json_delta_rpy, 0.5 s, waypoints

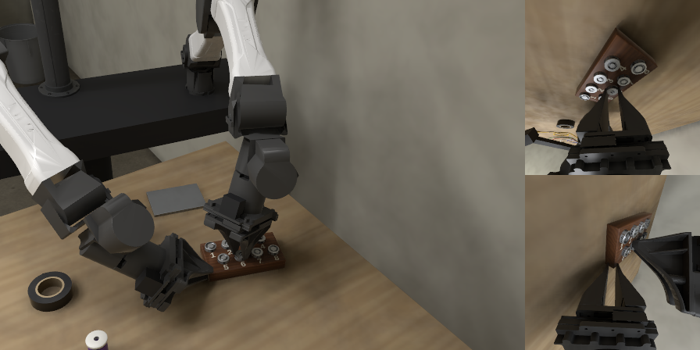R 563 95 822, 35 75 -57, 11 57 81, 12. L 557 164 833, 20 -33 -92, 86 51 0, 18. Camera 1079 -138 1444, -68 42 -60, 47 88 8

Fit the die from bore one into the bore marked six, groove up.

{"right": {"rotation": {"roll": -0.6, "pitch": 0.4, "yaw": -0.6}, "grip": 0.26}, "left": {"position": {"x": -1.1, "y": 0.0, "z": 1.7}, "rotation": {"roll": 0.7, "pitch": 0.9, "yaw": -0.1}, "grip": 0.77}}
